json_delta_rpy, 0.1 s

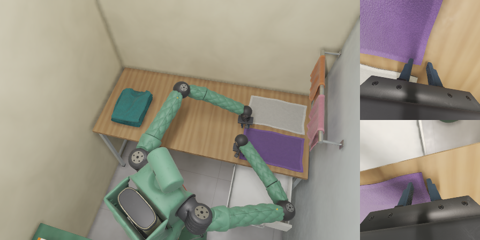R 681 -85 860, 4 -7 -100, -49 87 -8, 35. L 885 40 861, 4 -8 -100, -50 86 -9, 35. Base. Camera -103 -501 2698, 31 44 -84, 72 -69 -10

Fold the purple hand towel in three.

{"right": {"position": {"x": 0.0, "y": -0.2, "z": -6.0}}, "left": {"position": {"x": 0.0, "y": 0.0, "z": -6.2}}}
